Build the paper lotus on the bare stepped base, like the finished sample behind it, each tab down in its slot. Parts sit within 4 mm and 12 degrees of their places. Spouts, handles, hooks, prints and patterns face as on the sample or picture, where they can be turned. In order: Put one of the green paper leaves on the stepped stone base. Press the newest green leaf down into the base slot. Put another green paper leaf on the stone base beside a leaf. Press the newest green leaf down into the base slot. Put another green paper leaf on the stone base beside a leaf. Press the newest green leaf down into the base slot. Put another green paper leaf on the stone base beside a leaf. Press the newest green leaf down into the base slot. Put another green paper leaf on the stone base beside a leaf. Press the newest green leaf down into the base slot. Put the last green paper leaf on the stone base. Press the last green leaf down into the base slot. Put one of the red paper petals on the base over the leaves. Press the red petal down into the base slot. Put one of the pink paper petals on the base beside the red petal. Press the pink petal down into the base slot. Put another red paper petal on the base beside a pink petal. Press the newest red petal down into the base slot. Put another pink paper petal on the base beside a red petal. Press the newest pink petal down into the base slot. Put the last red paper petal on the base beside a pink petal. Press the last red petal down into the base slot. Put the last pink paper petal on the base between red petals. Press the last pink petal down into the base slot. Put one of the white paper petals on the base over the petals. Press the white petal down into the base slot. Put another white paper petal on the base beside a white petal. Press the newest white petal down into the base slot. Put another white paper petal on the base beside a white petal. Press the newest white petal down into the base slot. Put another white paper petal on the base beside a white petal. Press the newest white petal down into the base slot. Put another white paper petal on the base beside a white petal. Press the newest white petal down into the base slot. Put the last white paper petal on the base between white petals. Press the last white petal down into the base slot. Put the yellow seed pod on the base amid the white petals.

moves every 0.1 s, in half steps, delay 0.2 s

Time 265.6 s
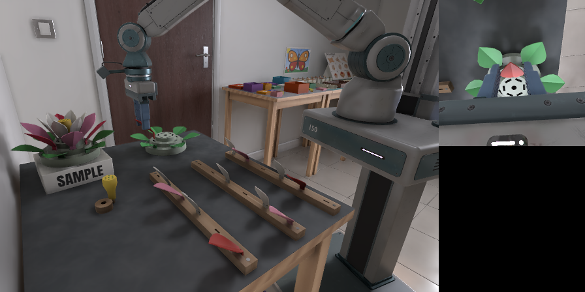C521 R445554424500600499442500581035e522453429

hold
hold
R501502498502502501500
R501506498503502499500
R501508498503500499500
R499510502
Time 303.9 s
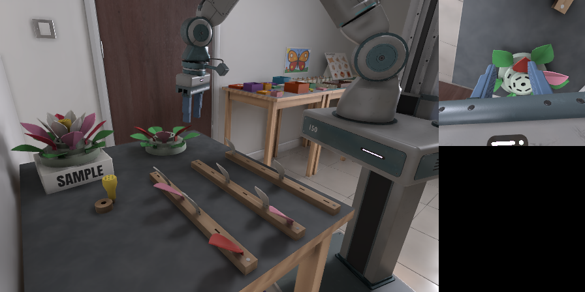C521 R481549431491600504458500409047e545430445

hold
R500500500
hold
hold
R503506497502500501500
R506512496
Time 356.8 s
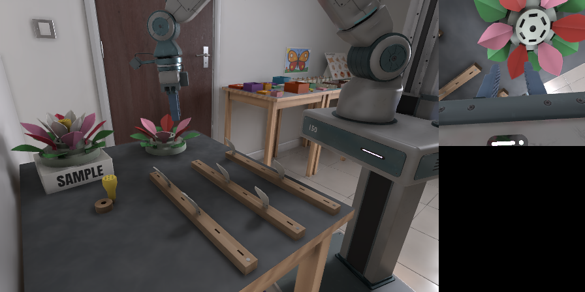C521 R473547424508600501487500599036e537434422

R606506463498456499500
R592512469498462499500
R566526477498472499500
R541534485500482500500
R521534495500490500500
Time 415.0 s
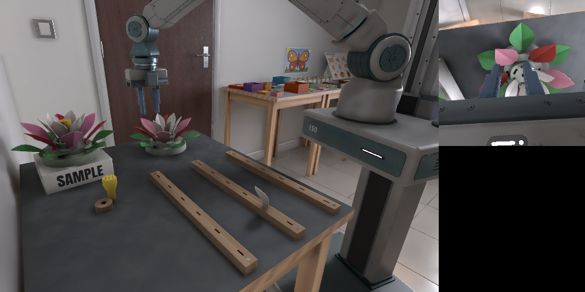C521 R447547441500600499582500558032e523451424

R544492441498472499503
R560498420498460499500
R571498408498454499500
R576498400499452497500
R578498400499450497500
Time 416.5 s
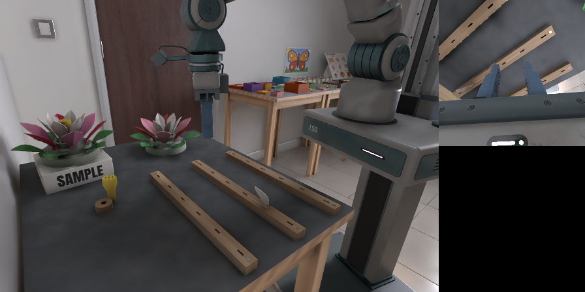C521 R496543378504600501486500599035e553426403

R569516408501454498500
R560530421501460498500
R543542443501472498500
R528548463499482497500
R512542483
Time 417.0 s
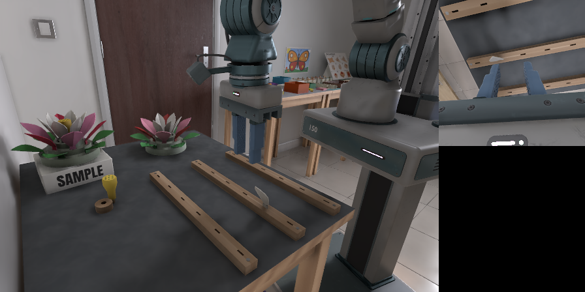C521 R515546354504600503447500585035e558426394

R504530495
R503516499500500500500
R500506500
R500502500
hold
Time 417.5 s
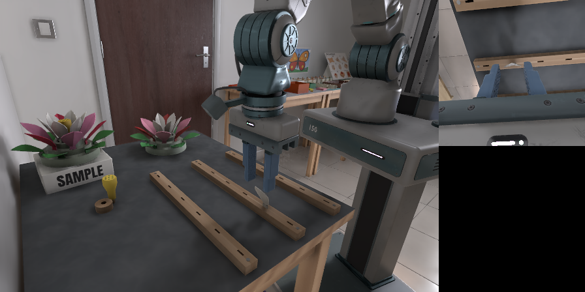C521 R518555349505600503440500580035e554431389

hold
hold
R501506503499500502500
R502514505
R504520506
R503524503
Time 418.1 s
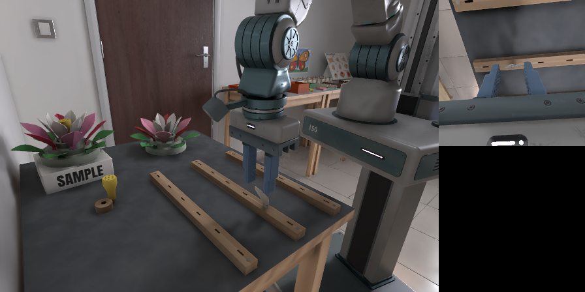C521 R519556349504600503440500580035e554431388

R502524501
R500520500
R498512499497502501500
R499506502
R499502502500500500500
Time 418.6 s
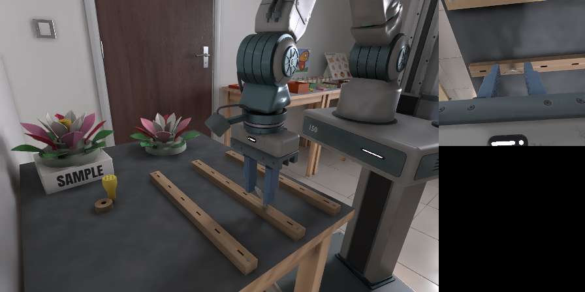C521 R519562349504600503440500580035e552433386

hold
hold
R500500500500500500497
R500500500500500500496
hold
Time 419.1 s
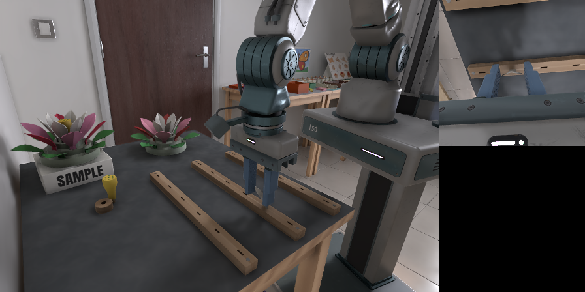C521 R519562350504600503440500580035e552434386

R500500500500500500497
hold
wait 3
R500500500500500500497
R500500500500500500496
R500500500500500500509
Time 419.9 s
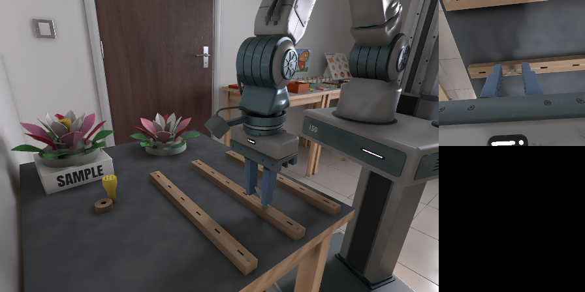C521 R519562350504600503440500580029e552434386

R500500500500500500497
hold
R500500500500500500510
hold
hold
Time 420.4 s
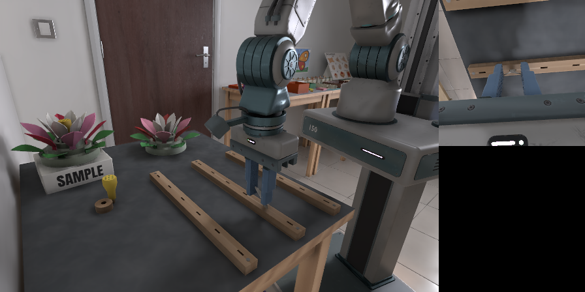C521 R519562350504600503440500580026e552434386

hold
R500500500500500500497
hold
R500500500500500500497
hold
R499500502500500500497
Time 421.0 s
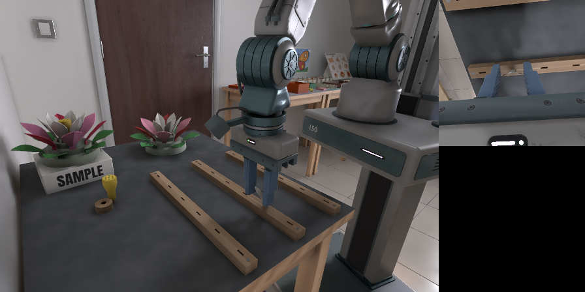C521 R519563349504600503440500580034e552434386

hold
hold
hold
hold
hold
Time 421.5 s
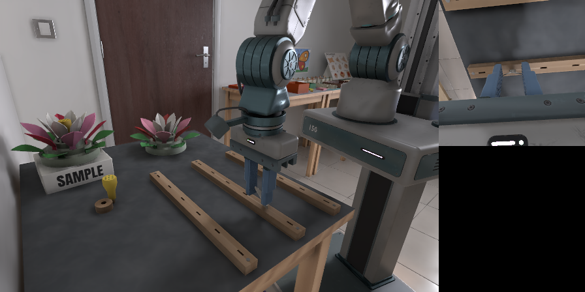C521 R519563350504600503440500580028e552434386

R500500500500500500508
hold
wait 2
R500498500500500500497
hold
R500500500500500500497
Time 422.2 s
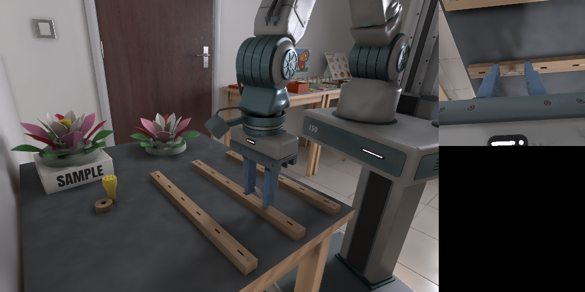C521 R519563350504600503440500580033e552434386

hold
R500500500500500500497
hold
hold
hold
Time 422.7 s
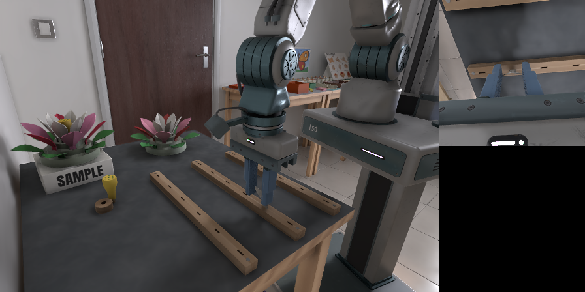C521 R519562350504600503440500580029e552434386

hold
hold
R500500500500500500507
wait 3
R500500500500500500497
hold
R500500500500500500497
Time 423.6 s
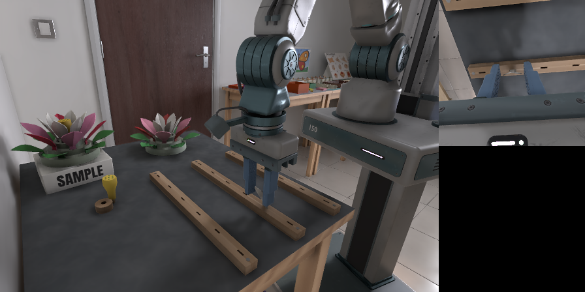C521 R519562350504600503440500580035e552434386

hold
hold
hold
R500500500500500500497
R500500500500500500496
hold
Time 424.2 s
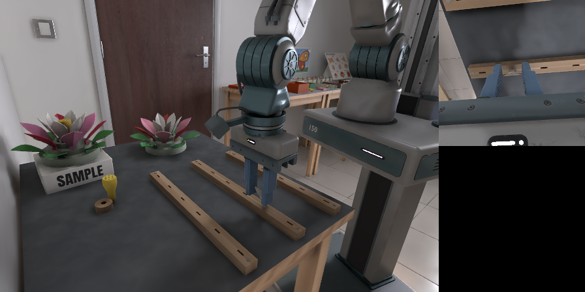C521 R519562349504600503440500580029e552434386

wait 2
R500496500
R499490502
R499472502
R498456506
R489436513499502502500
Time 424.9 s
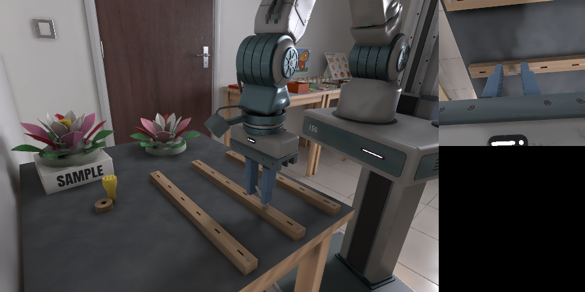C521 R519562349504600503440500580026e552433386

R478422526499506502500
R464416542500510500500
R451420559500512500500
R440436572500512500500
R436454579497514501500
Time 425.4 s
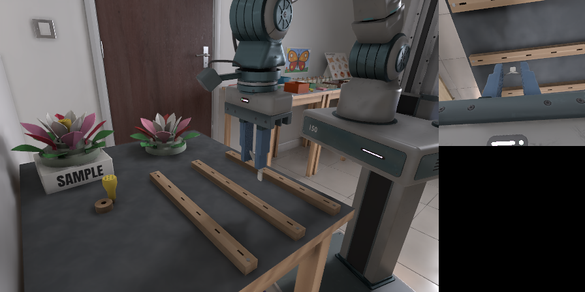C521 R515545355503600502443500582026e559425395

R431474582499516502500
R430488583500516500500
R430498583500516500500
R430500583499516502500
R432500584499514502500
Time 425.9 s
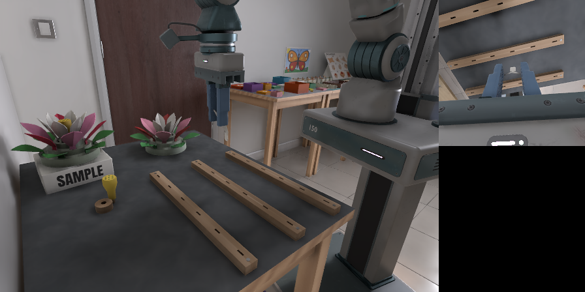C521 R498534375503600501454500589026e557422406

R432500584499514502500
R430502583499516502500
R430502583501516503500
R432500584501516503500
R433500582499516502500
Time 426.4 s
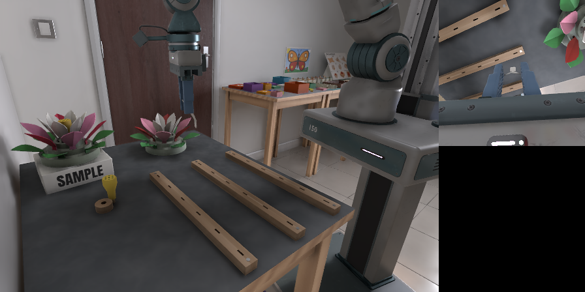C521 R479534396502600500467501594026e549426413

R432504584499516502500
R430512583499516502500
R433524580499514502500
R438536573501514503500
R448546562501512503500
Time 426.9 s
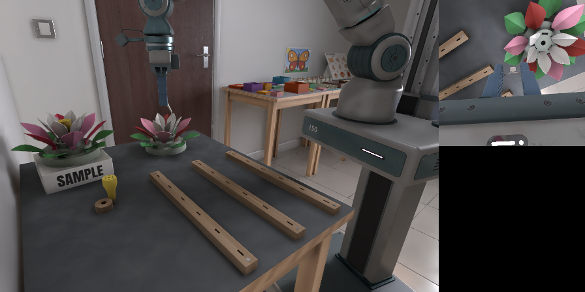C521 R461535418501600499481501598026e537434421

R460552547499508502500
R476550532499506502500
R488542517
R496528505
R498518499
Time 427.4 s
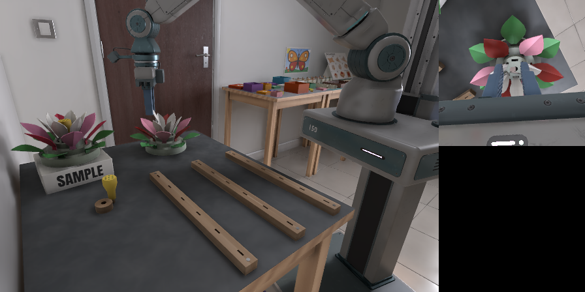C521 R449547433500600499490501600026e526447427

R500510500
hold
hold
hold
R501504498501500498500
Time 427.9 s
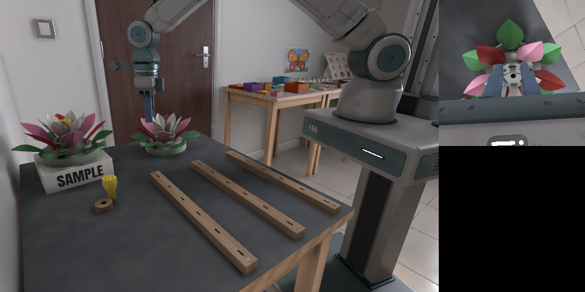C521 R448551433499600499491501600026e524449428

R499508497499500496500
R499510497
R500508500
R502506501
R500506500
R500506500
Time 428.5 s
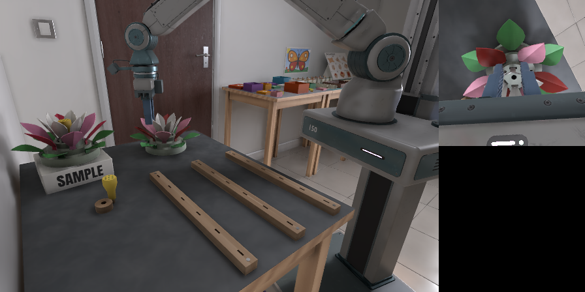C521 R448553433501600499491501600026e523451428

R500504500500500500507
hold
hold
hold
R500498500
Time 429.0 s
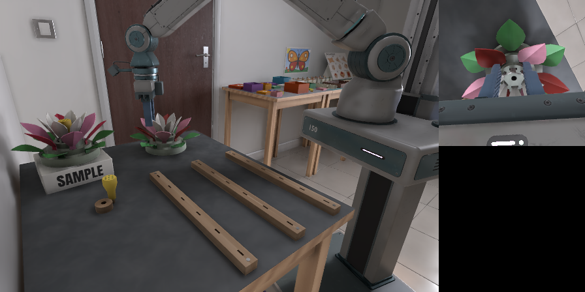C521 R448554433501600499491501600033e523451428

R500484500
R501470498
R498460493
R495460485
R491472478502500501500
R490486475
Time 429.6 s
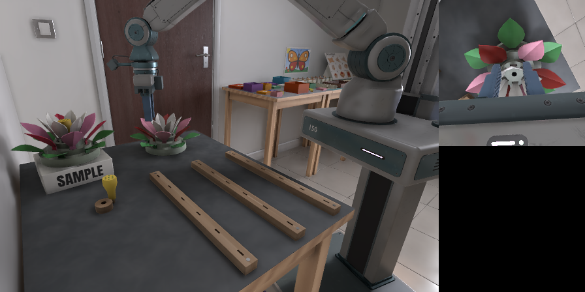C521 R448549432501600499491501600033e525449427

R493498478
R495502485
R498502495499500502500
hold
hold
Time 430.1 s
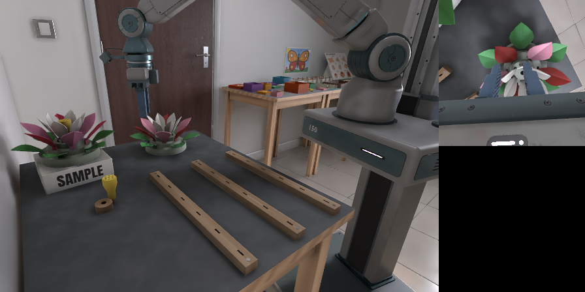C521 R446545427501600500491500600033e525449424

hold
R501504498
R501508498501500498500
R501512498
R502514501
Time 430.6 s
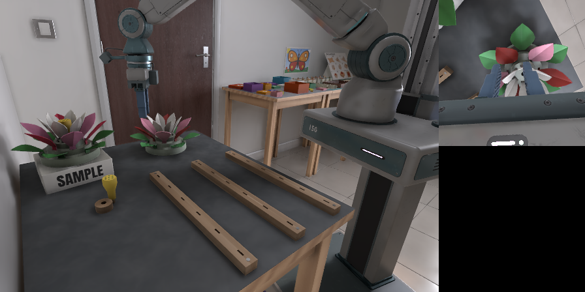C521 R446546427500600500491500600033e525449424

R502512501
R502512501
hold
R502502501
R502496501
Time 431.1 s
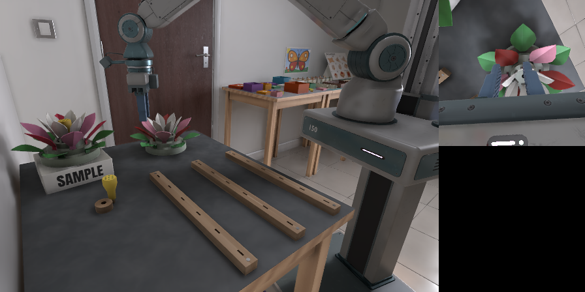C521 R446548427500600500491500600033e524450424

R501486498
R500474494500502500500
R500468483
R501478462500504500500
R499492438500506500508
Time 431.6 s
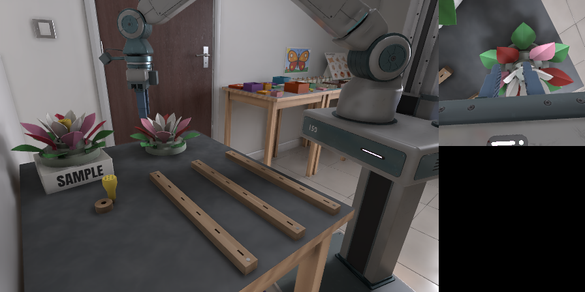C521 R447545426501600500491500600033e525449424

R498498415500508500500
R500500398502510501500
R500500386501512503500
R500500381499512502500
R499500383500512500500
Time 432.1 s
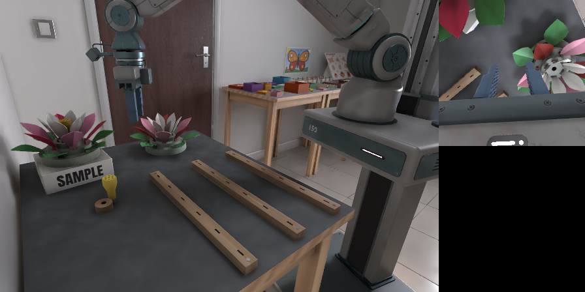C521 R447543406500600501498499600041e526448415

R501502384500512500500
R499504383500512500500
R500508386497512501500
R499522400497510501500
R500534417500508500500
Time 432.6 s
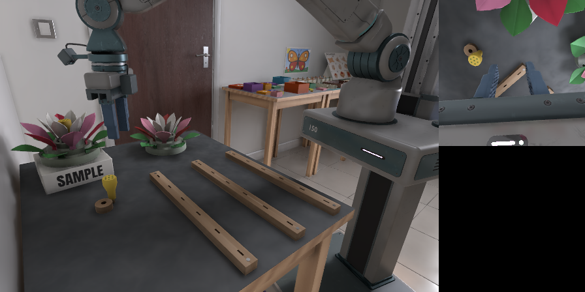C521 R447543376500600501509499600041e526454399

R501544443500506500500
R499544466
R500534487
R499526496
R500516500
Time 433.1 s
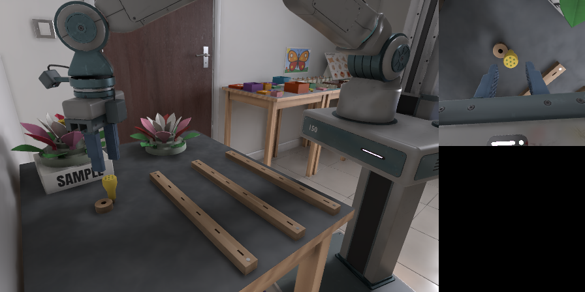C521 R447553359500600500515500599041e524465389

hold
hold
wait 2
R500506500499502502500
R503514499
R503520499
